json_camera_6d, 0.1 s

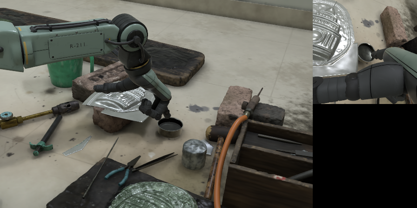R -48 47 995, -30 90 31, 77 4 63, 113, tips 118 -27 96, 33 162 127, 7 48 77, -13 43 73. Camera 628, 5 -87 -50
{"arm": {"position": [-0.048, 0.047, 0.995], "rotation": [-0.557, -0.435, 0.707, 0.773, 0.041, 0.634], "gripper": 0.113, "thumb": [0.118, -0.027, 0.096], "index": [0.033, 0.162, 0.127], "middle": [0.007, 0.048, 0.077], "ring": [-0.013, 0.043, 0.073]}}

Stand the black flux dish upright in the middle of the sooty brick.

{"arm": {"position": [-0.047, 0.049, 0.997], "rotation": [-0.557, -0.436, 0.707, 0.773, 0.038, 0.633], "gripper": 0.113, "thumb": [0.118, -0.027, 0.096], "index": [0.033, 0.163, 0.126], "middle": [0.007, 0.048, 0.077], "ring": [-0.014, 0.045, 0.071]}}
